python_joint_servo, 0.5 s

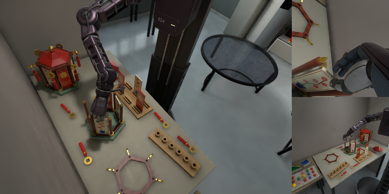R joints 68 26 -104 84 29 -45 56, 560 -43 206, 11 -16 -98, 86 50 2, 11, tips 13 27 105, 20 51 106, 5 51 106, -8 34 55, -18 33 50. Torso joints 883. Base. Camera 839 283 910, -57 -25 -78, -54 84 12
arm.servo_j([1.192, 0.455, -1.819, 1.462, 0.513, -0.783, 0.970])
arm.gripper.move(0.011)
arm.move_thumb(0.013, 0.027, 0.105)
arm.move_index(0.020, 0.051, 0.106)
arm.move_middle(0.005, 0.051, 0.106)
arm.move_ring(-0.008, 0.034, 0.055)
arm.move_little(-0.018, 0.033, 0.050)
torso.move(0.883)
base.move(0.000, 0.000, 0.000)

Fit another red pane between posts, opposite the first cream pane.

arm.servo_j([1.227, 0.463, -1.838, 1.492, 0.535, -0.795, 0.982])
arm.move_middle(0.005, 0.052, 0.105)
